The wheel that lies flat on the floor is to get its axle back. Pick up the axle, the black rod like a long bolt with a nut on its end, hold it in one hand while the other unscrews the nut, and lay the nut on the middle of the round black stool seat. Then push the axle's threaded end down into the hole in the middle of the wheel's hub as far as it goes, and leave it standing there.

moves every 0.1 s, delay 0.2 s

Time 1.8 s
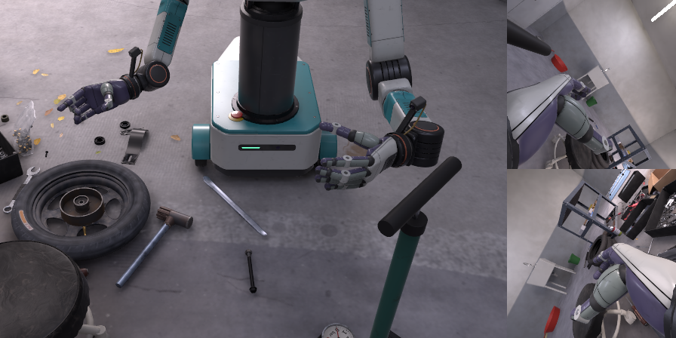C541 R407704540482489402403521516069t515490622i516603619m505543600r489538596l478546595e461656640 L536659454402483512512504599093t515510622i521397619m504395623r487394619l472398598e586685553

Rm501496492r501498494l502493484
Rm500497494r501499498l502498496
Rm500498496r501500498l502499498
Rr500500498l502499497 Li501500500r500507502l500501501
Rr500500498l502500498 Li502500500m501500500r500531502l501516506
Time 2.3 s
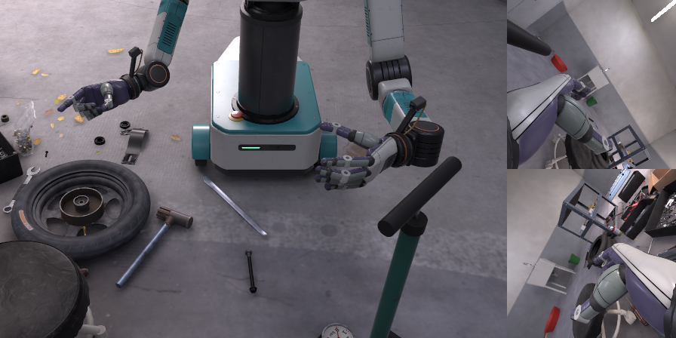C541 R407704540482489402403521516065t515490622i516603619m506536588r491532580l481533574e461656640 L536659454402483512512504599093t515510622i521397619m504395623r487394619l472398598e586685553

Rl501500498 Lm502500500r502560484l505545503
Lr503562461l508560484
Rl501500499 Li501500500r501539458l508547470
Lr501512478l505523474
Lr501502492l502507484
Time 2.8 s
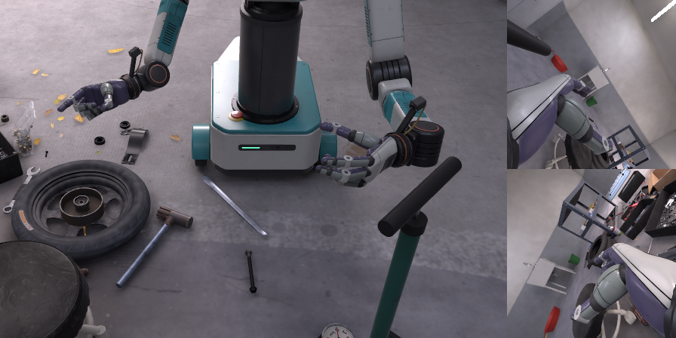C541 R407704540482489402403521516065t515490622i516603619m506536587r491532578l481532571e460656640 L536659454402483512512504599093t515510622i524397619m506395623r490467584l479463583e586685553

Lr501501497l502502496
R501500500 Ll502501497
R502502498501499501500 Ll502501497
R505505495504498501500
R509510491507496502500 Lr500500499
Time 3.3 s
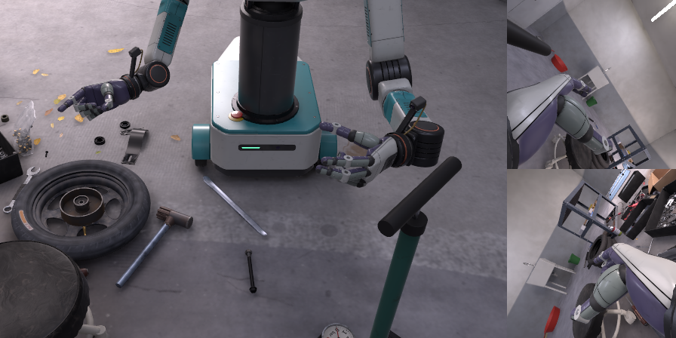C541 R408705539483490402403519515065t515490622i516603619m506536587r491532578l481532571e460656640 L536659454402483512512504599093t515510622i524397619m506395623r491469579l481468572e586685553

R514514487509494504500
R518518483512492505500
R523522481514490507500e498508493
R528525479516488508500e496509491
R533528477518486510500e497510490
